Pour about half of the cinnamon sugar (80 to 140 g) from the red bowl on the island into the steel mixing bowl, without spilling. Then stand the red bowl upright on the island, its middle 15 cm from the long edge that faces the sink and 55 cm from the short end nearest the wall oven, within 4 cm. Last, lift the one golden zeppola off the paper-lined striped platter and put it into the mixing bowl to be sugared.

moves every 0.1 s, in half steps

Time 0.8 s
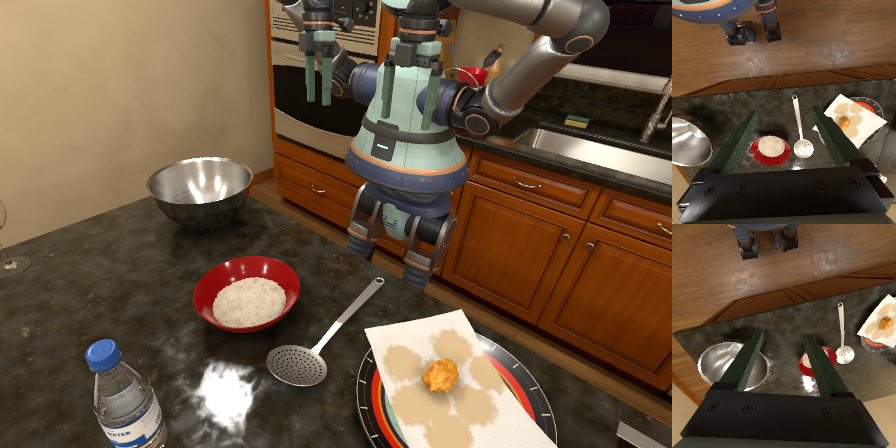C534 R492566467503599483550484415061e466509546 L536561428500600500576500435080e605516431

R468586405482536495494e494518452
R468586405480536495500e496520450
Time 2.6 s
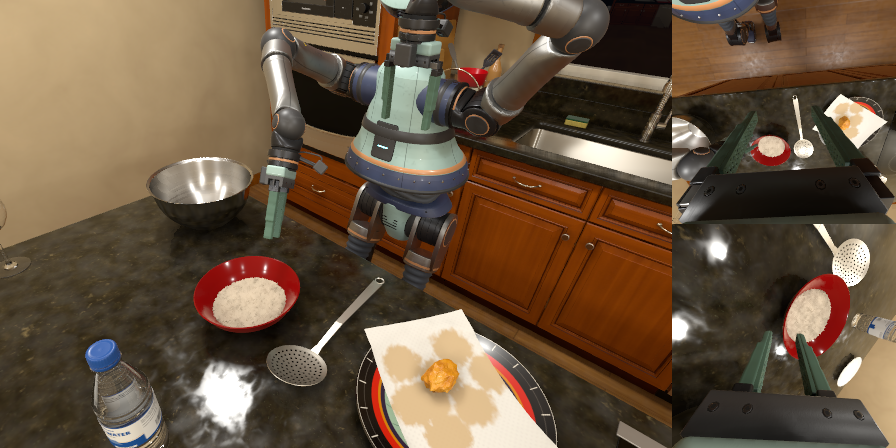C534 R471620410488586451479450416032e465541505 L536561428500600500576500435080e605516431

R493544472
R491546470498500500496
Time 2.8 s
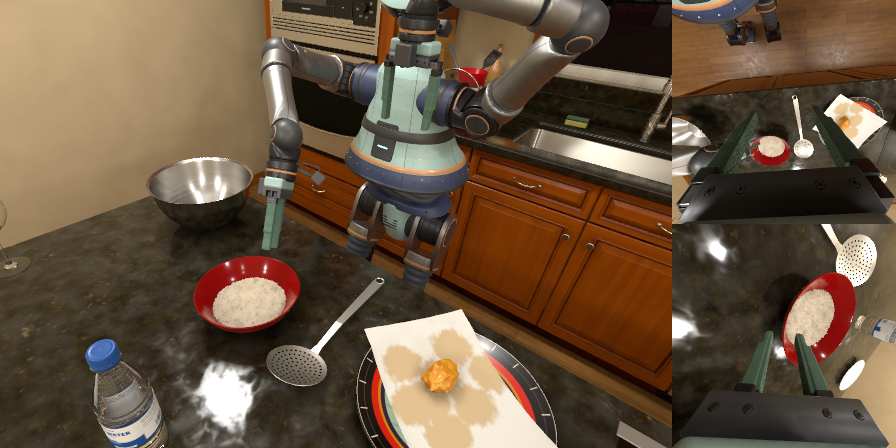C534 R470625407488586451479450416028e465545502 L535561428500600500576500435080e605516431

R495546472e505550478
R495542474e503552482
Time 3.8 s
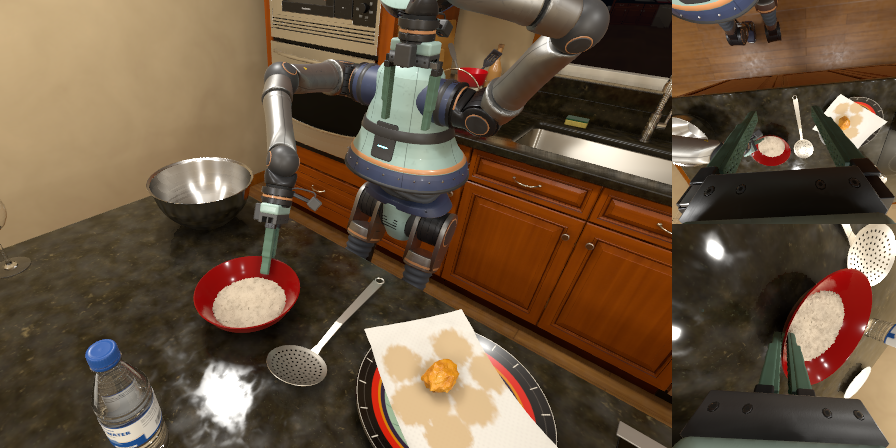C534 R468636401488586451479449416007e467559497 L536561428500600500576500435080e605516431

hold
hold
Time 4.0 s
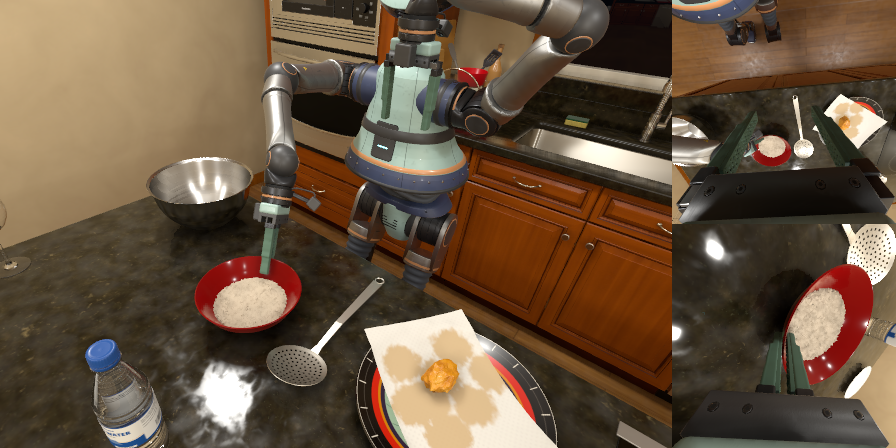C534 R468635401488586451478449416006e467559497 L535561428500600500576500435080e605516431

hold
R502476500
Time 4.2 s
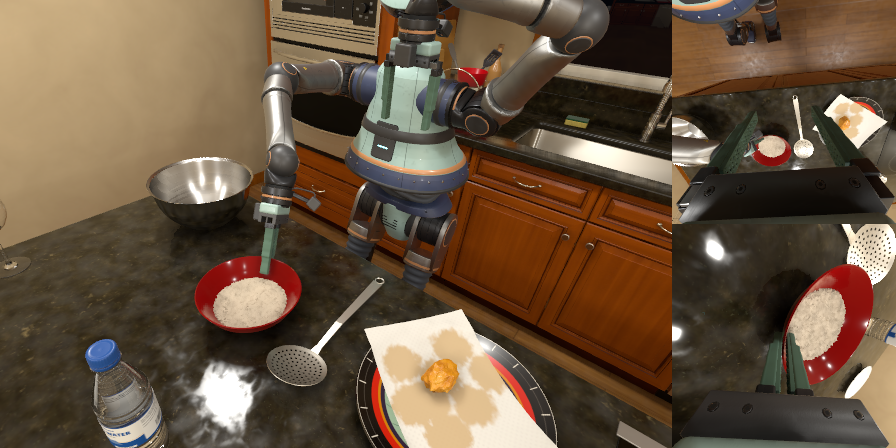C534 R468635401488587451478450416006e467559497 L535561428500600500576500435080e605516431

R502450502500500500500
R500420506496504498500
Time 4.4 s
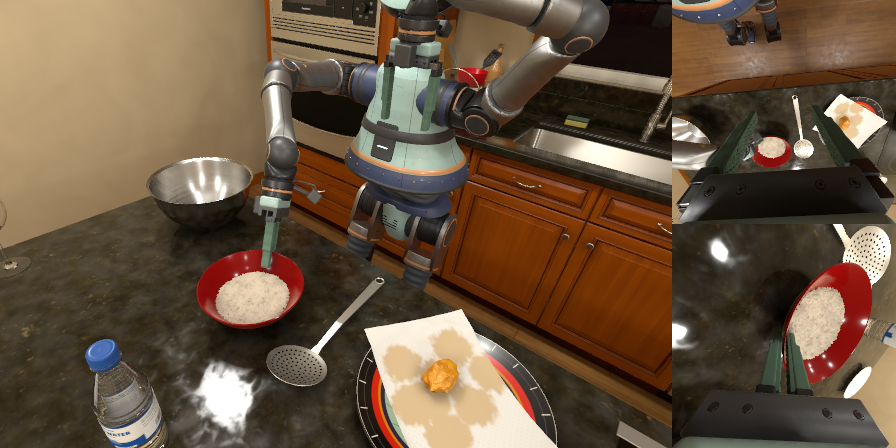C534 R468630402488588453478452415006e467557497 L535562428500600500576500435080e605516431

R497400514494508496500
R499392524494510492500
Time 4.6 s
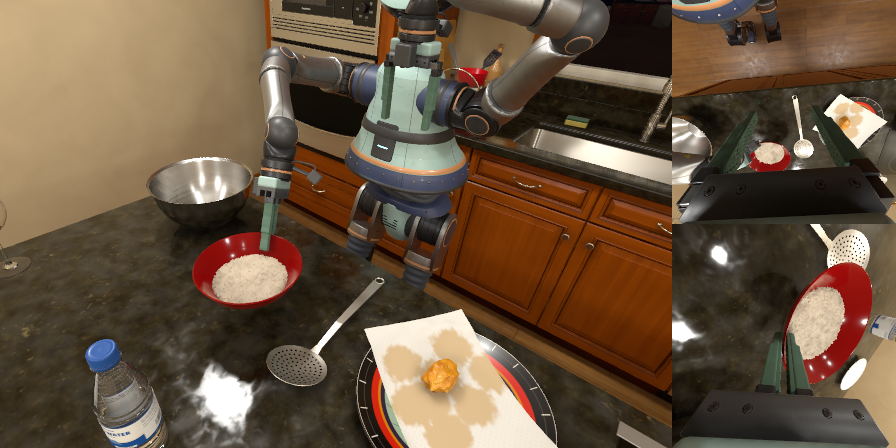C534 R468619404489588453474452416006e466550500 L535561428500600500576500435080e605516431

R499396530494514490500
R496406544493520486500
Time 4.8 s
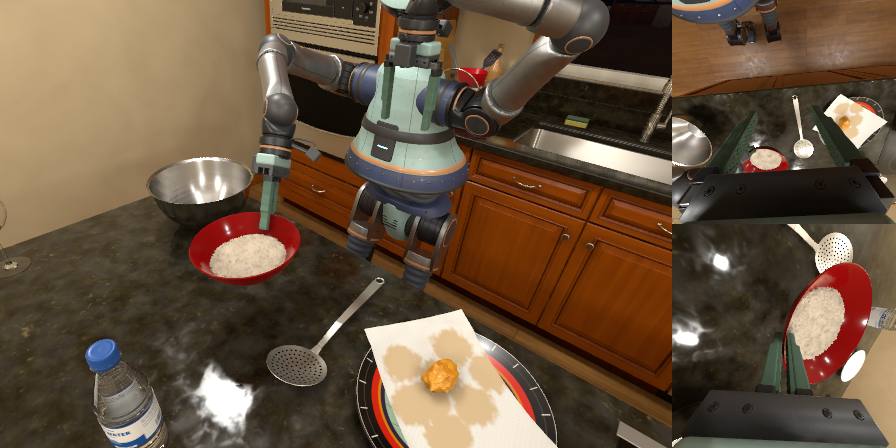C534 R469608408490588453467452418006e464544504 L535561428500600500576500435080e605516431

R493418560493524482500
R491442570495526478500
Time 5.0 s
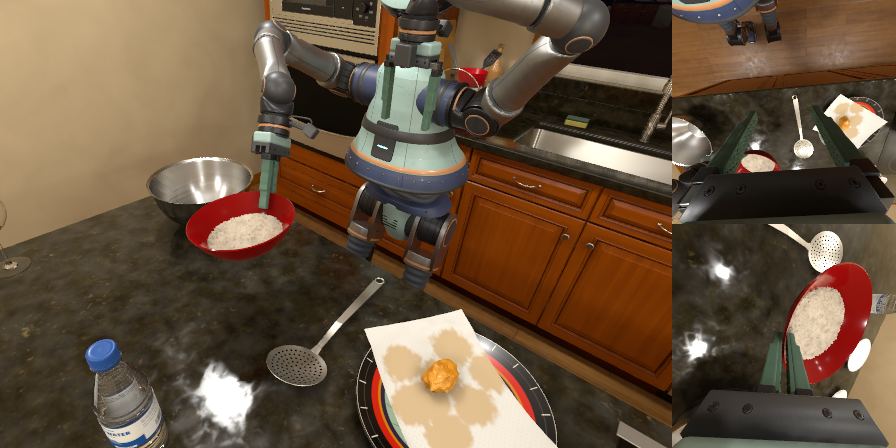C534 R468601415492588453456454423006e460538511 L535561428500600500576500435080e605516431

R491458572495528478500e467456574
R491472574495528478500e469462575
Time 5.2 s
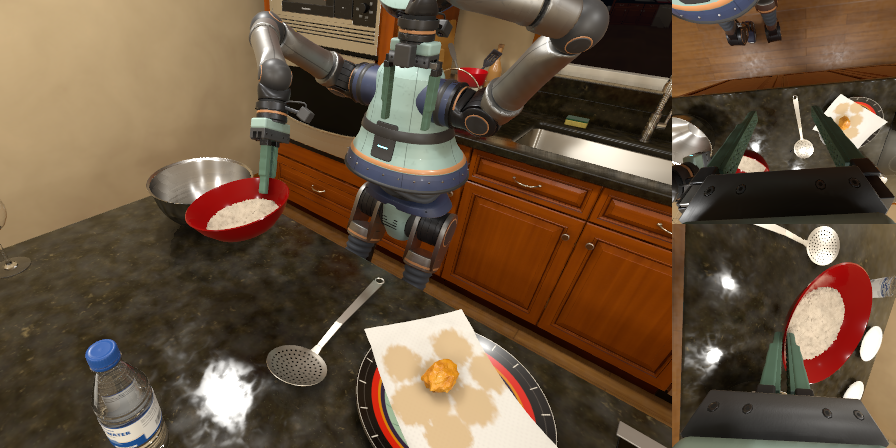C534 R467597423495588453445458428006e457533518 L535561428500600500576500435080e605516431

R489476575493528478500e470470577
R490480577495528478500
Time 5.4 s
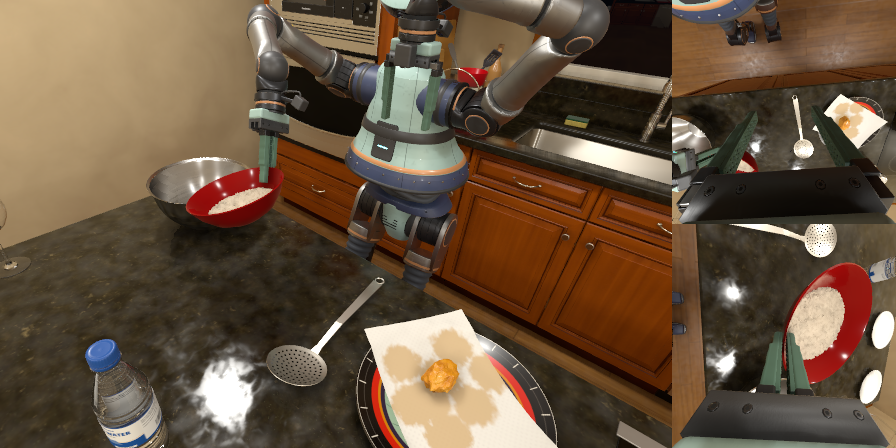C534 R466596431497588452434463435006e454530527 L535561428500600500576500435080e605516431

R489480575495528480500
R489480575495528480500
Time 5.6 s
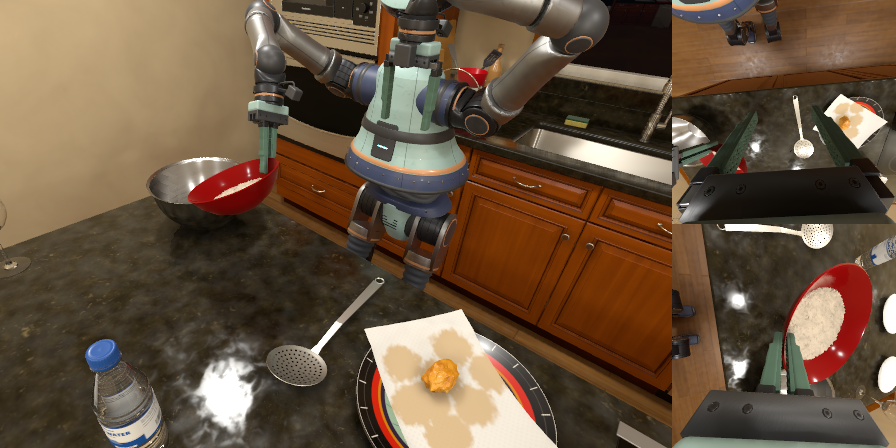C534 R465594440499588452424468443006e451528535 L535561428500600500576500435080e605516431

R491480572495526478500
R491480574495526478500
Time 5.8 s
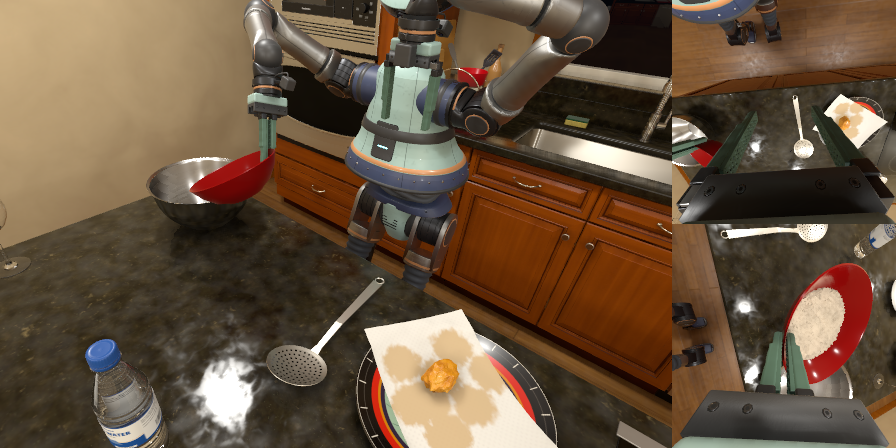C534 R464592448503587451416475451005e448528544 L535561428500600500576500435080e605516431

R491482570495526482500
R493484560495522484500
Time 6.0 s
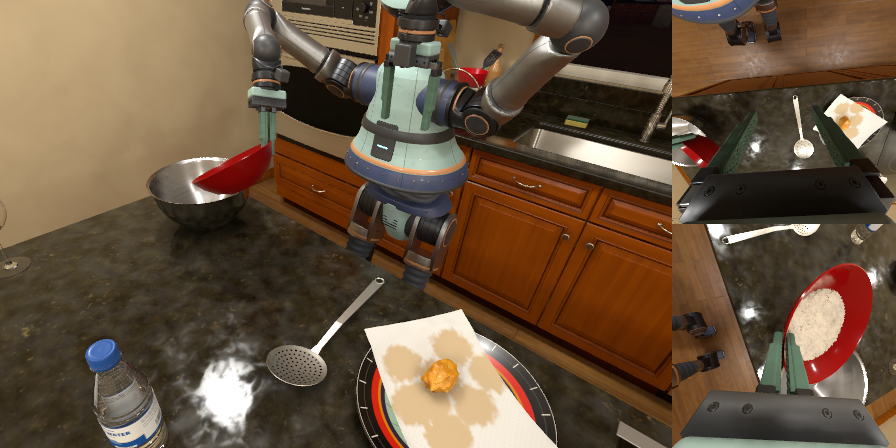C534 R463591454504587450412480458005e447529553 L535561428500600500576500435080e605516431

R494486544497516488500
R495490524498508494500
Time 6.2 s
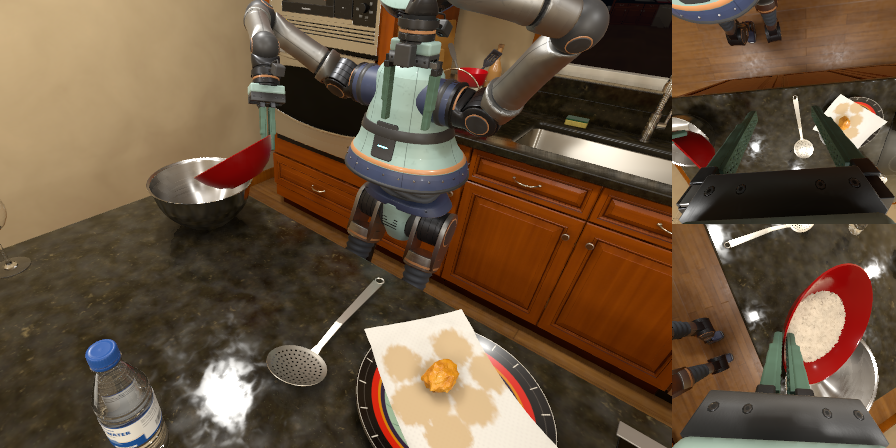C534 R463590459506586450408486465005e446530559 L535561428500600500576500435080e605516431

hold
hold
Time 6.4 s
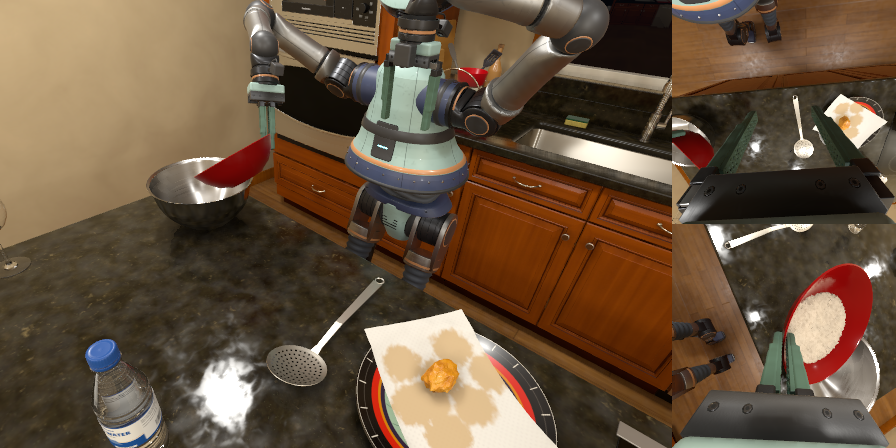C534 R463590460506586450408486465005e446530560 L535561428500600500576500435080e605516431

R500496498496500504500
hold
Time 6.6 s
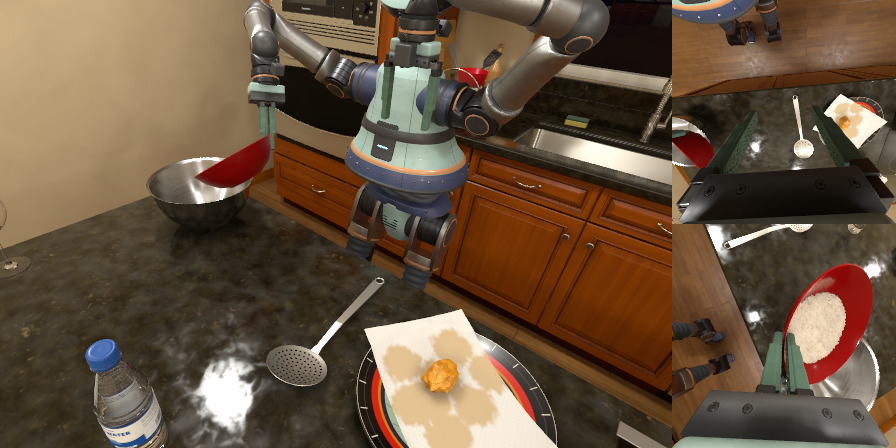C534 R463590460505586450408485465005e446530560 L535561428500600500576500435080e605516431

R500496500496500504500
Re504494502
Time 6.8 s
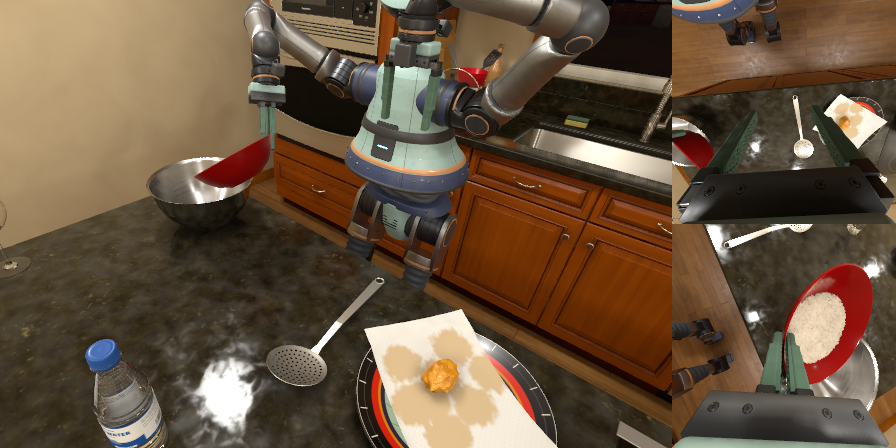C534 R463590460505586449408485465005e446530560 L535561428500600500576500435080e605516431

hold
hold
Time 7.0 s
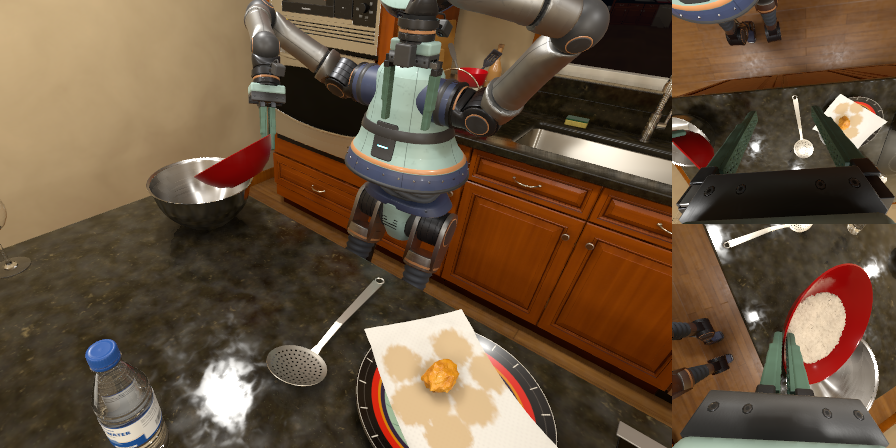C534 R463590460505586449408485465005e446529560 L535561428500600500576500435080e605516431

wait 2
R498494500496500504500
R498492500
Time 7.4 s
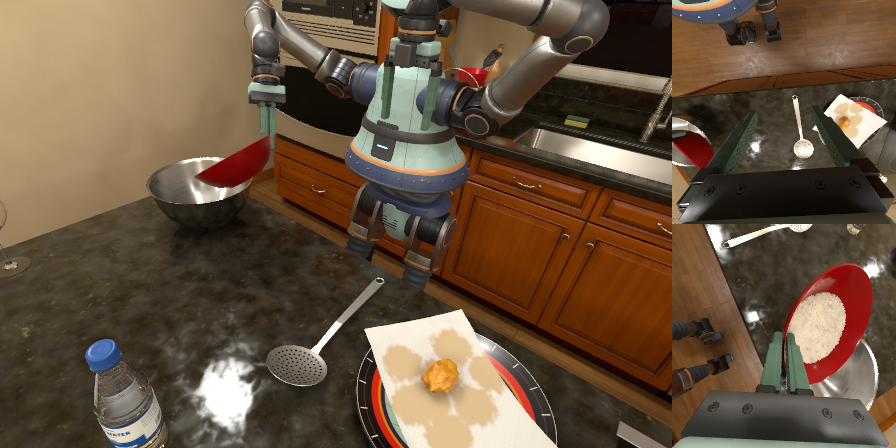C534 R463590459505586449408484465005e446529560 L535561428500600500576500435080e605516431

R498494502496500502500
hold
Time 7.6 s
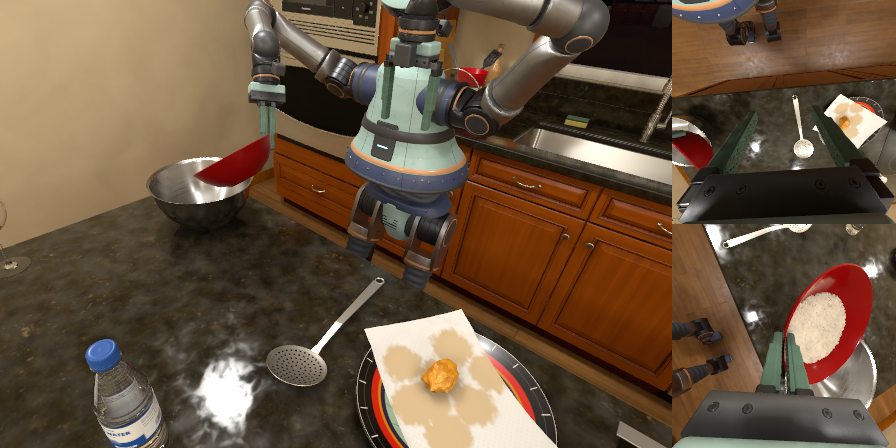C534 R462589460505586449408484465005e446529560 L535561428500600500576500435080e605516431

R500496500
hold
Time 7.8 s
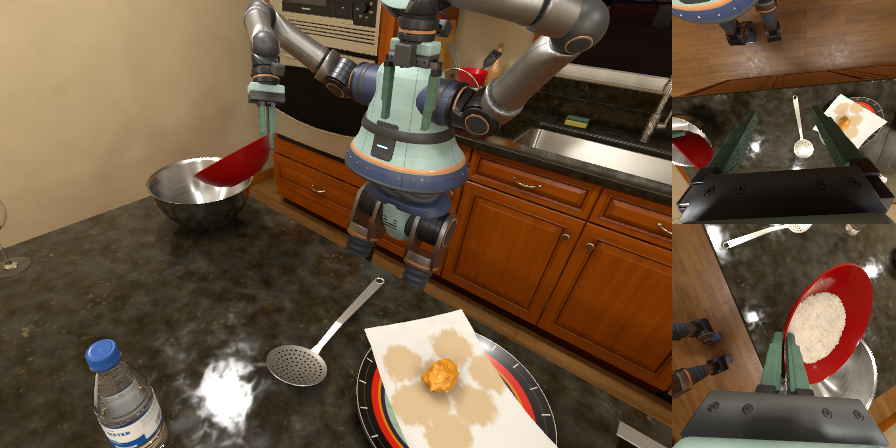C534 R462589460505586449408484465005e446529560 L535561428500600500576500435080e605516431

R498492502496502498500
R494490504491506488500
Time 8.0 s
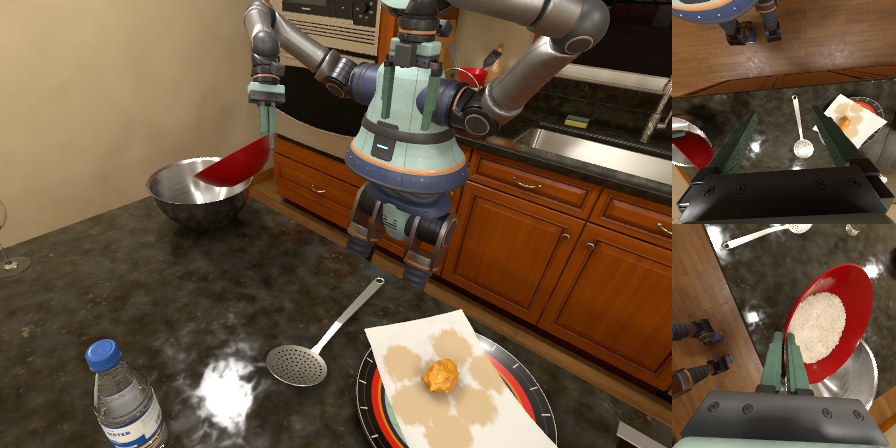C534 R462589460506586449407485465005e446530561 L535561428500600500576500435080e605516431

R490488506487508479500
R486486509485506475500
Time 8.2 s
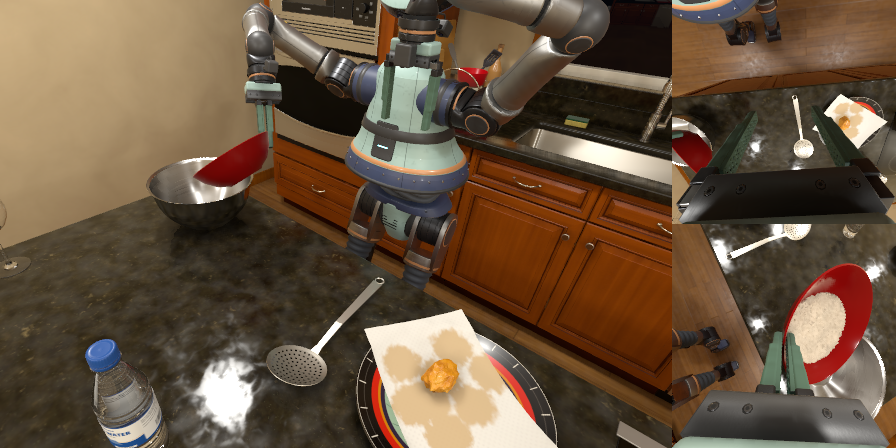C534 R462588460512583445405492468005e444533564 L535561428500600500576500435080e605516431

R482484509485504475500
R480486509483502475500
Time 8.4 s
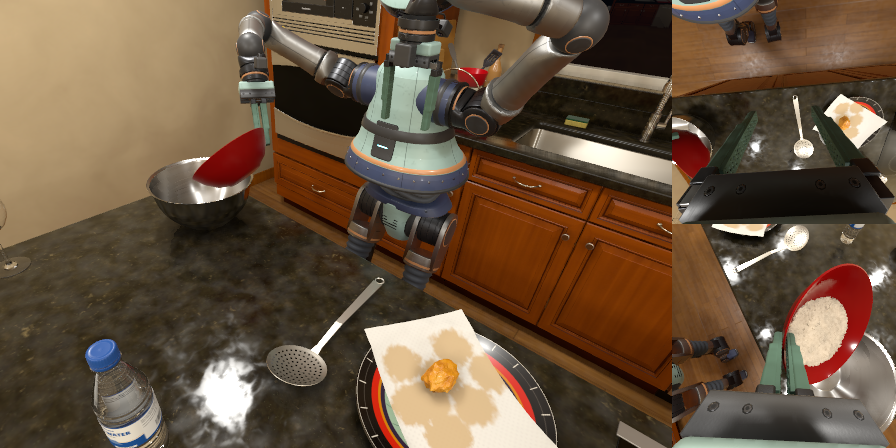C534 R460587461520578441405501470005e442538568 L535561428500600500576500435080e605516431

R480490511483500475500
R479490513483500475500
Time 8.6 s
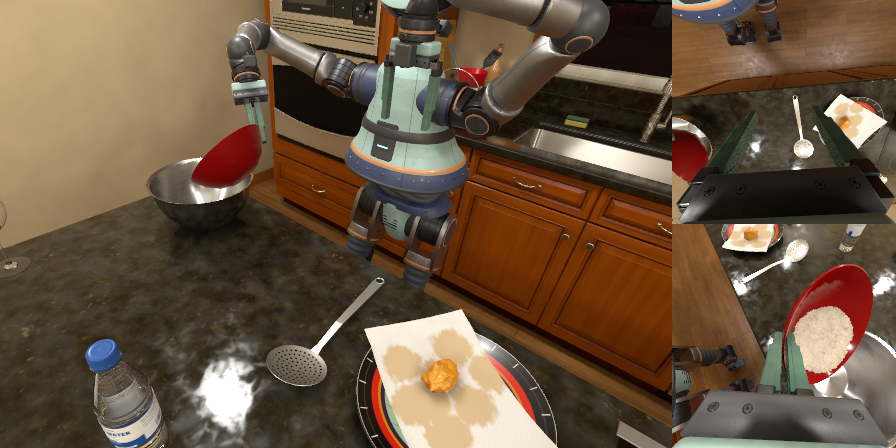C534 R457586463528572437405509470005e440544572 L535561428500600500576500435080e605516431

R479492513483500479500
R482492509487502485500
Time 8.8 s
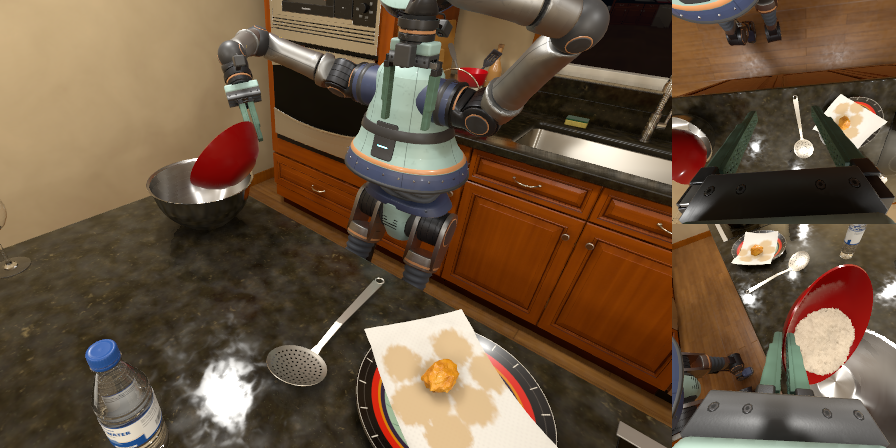C534 R455586464534566433406517469006e439549576 L535561428500600500576500435080e605516431

R486492507489502488500
R488494507492500490500
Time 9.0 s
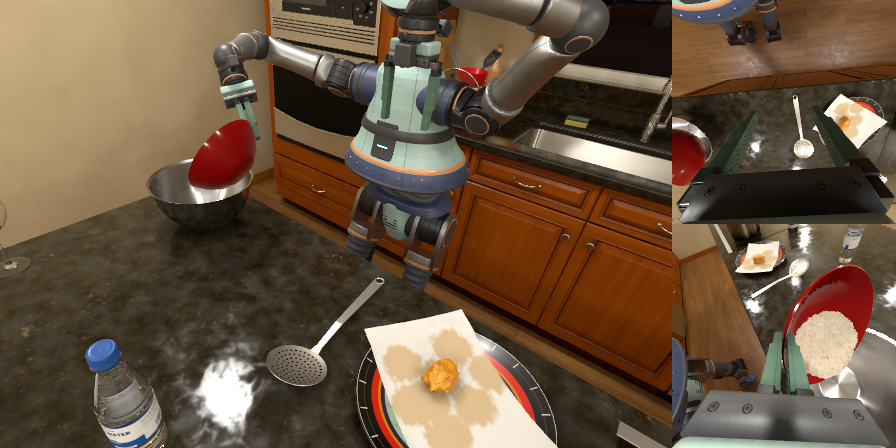C534 R453585465537562431407521469006e439552578 L535561428500600500576500435080e605516431

R490494506492500490500
R490494506492500490500
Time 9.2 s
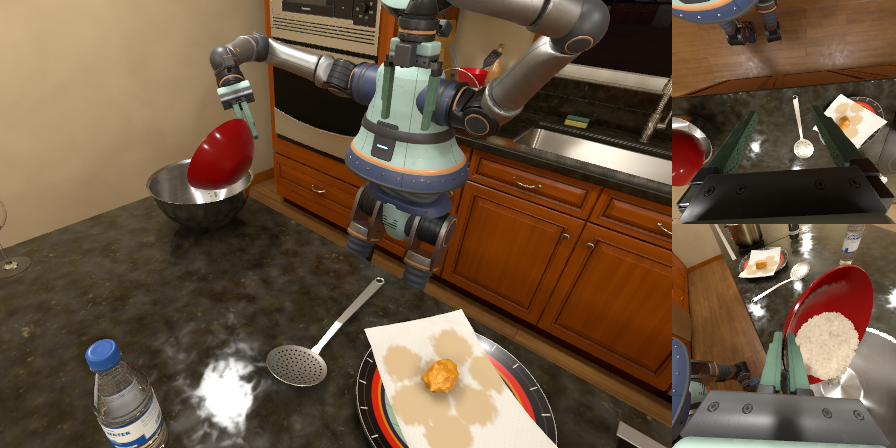C534 R452585466540558429408524468006e439553579 L535561428500600500576500435080e605516431

R488492507492500490500
R488492507492500490500
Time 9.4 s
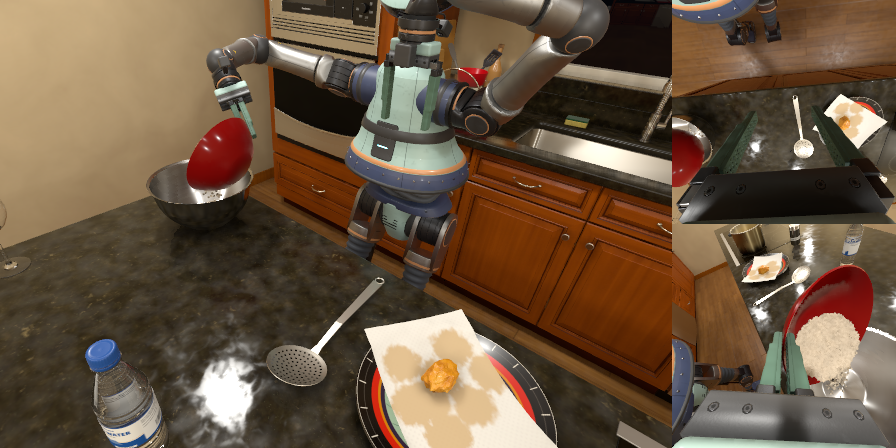C534 R451585466543555428410528467006e439555580 L535561428500600500576500435080e605516431

R490490506490500492500
R488490507490500492500
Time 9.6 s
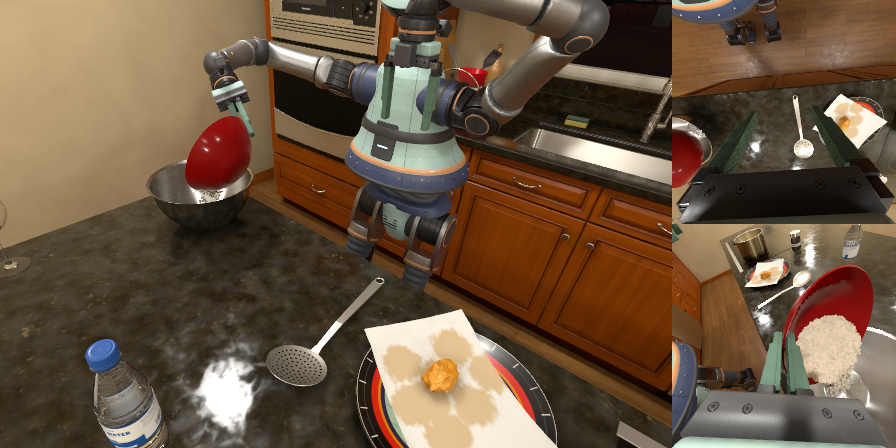C534 R450584467545551427411530467006e439556581 L535561428500600500576500435080e605516431

R488490507492500490500
R490490506492500490500
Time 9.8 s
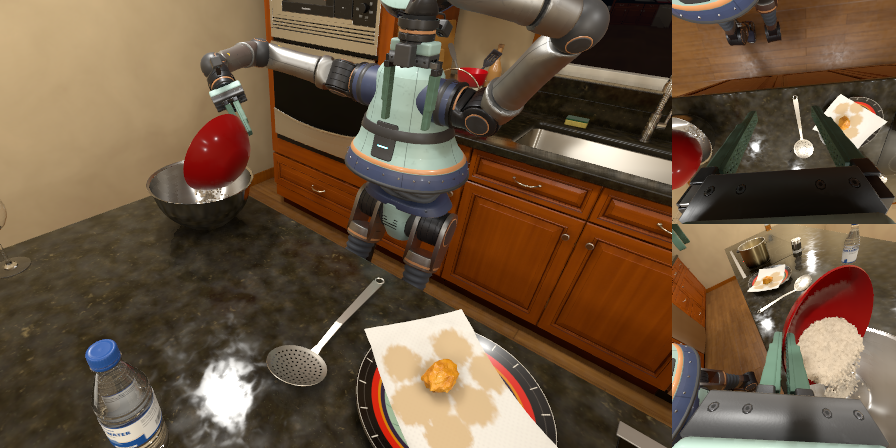C534 R448583468547548426412533466006e439558581 L535561428500600500576500435080e605516431

R492492504494502492500
R496494502
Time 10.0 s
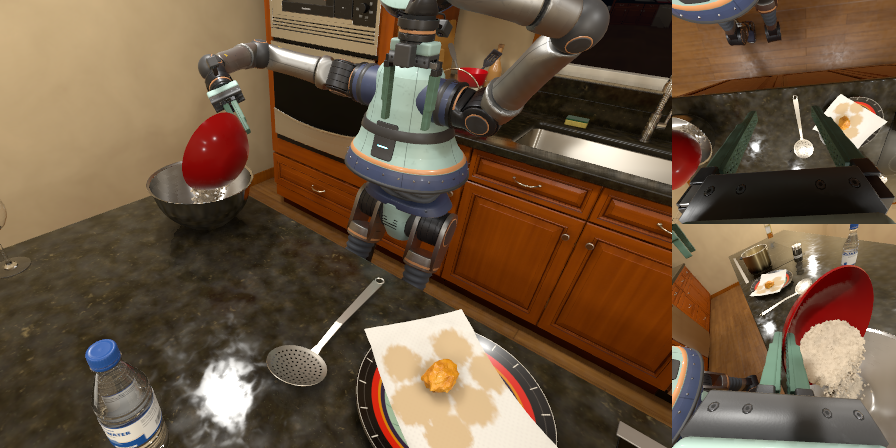C534 R447583468548545425413535466006e439559582 L535561428500600500576500435080e605516431

R498496502496500500500
hold
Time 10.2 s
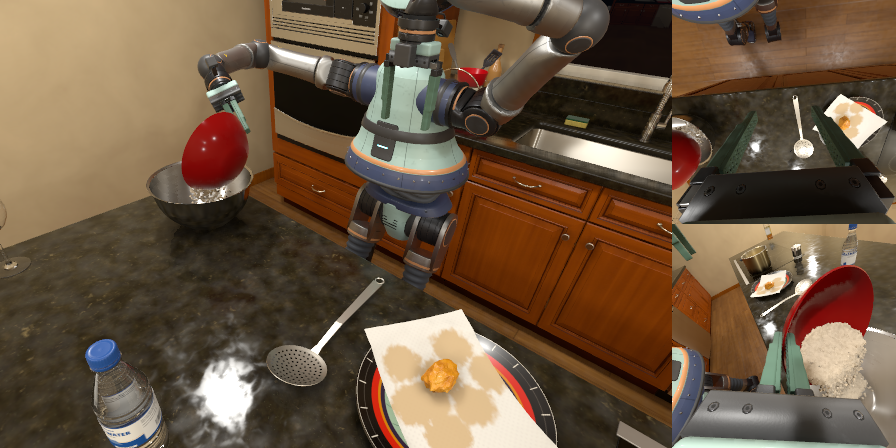C534 R447583468548544424413536466006e439559582 L535561428500600500576500435080e605516431

hold
hold
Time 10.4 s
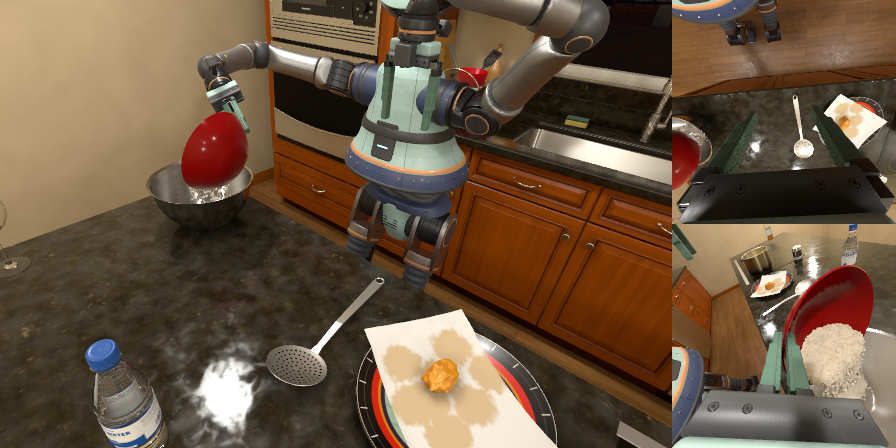C534 R447583468548544424413535465006e439559582 L535561428500600500576500435080e605516431

R502496500
hold
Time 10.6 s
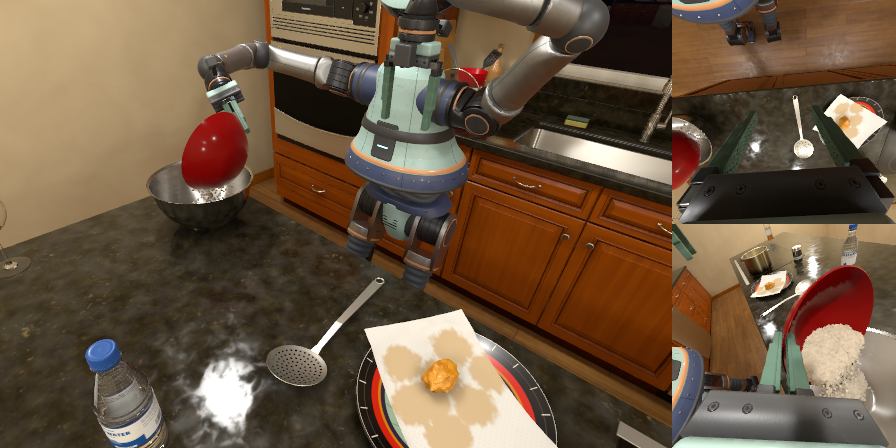C534 R447583468548544424413536465006e439559582 L535561428500600500576500435080e605516431

hold
hold
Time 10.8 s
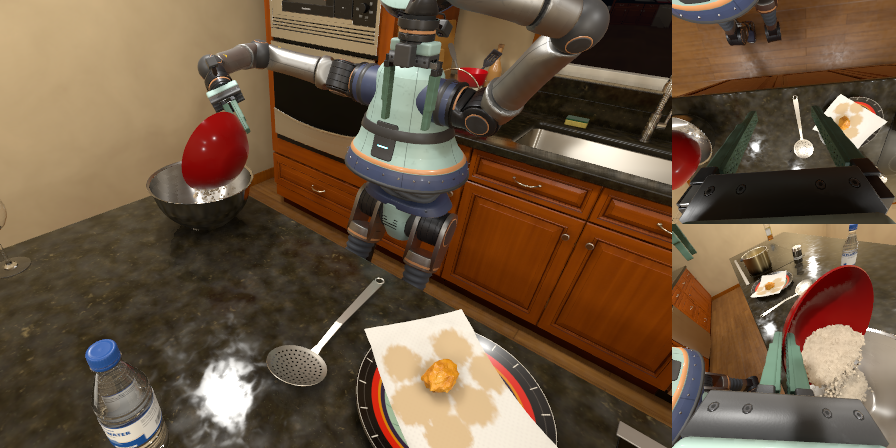C534 R447583468548544424413536465006e439559582 L535561428500600500576500435080e605516431

hold
hold
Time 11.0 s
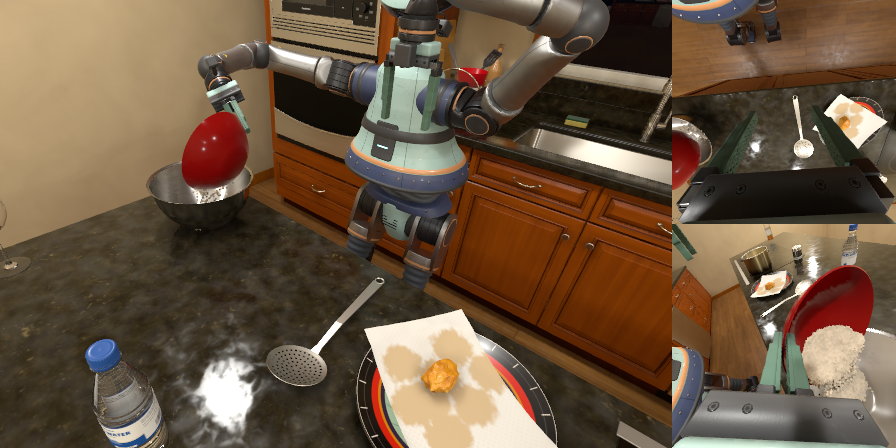C534 R447583468548544424413535465006e439559582 L535561428500600500576500435080e605516431

hold
hold
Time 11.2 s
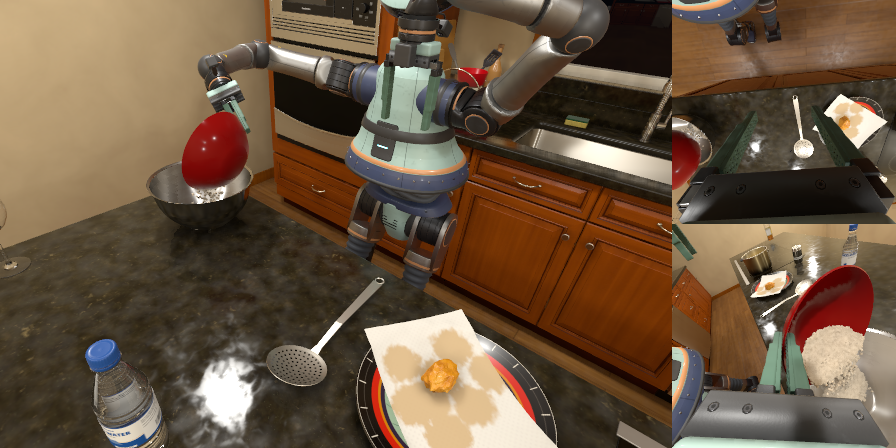C534 R447583468548544424413535465006e439559582 L535561428500600500576500435080e605516431

hold
hold
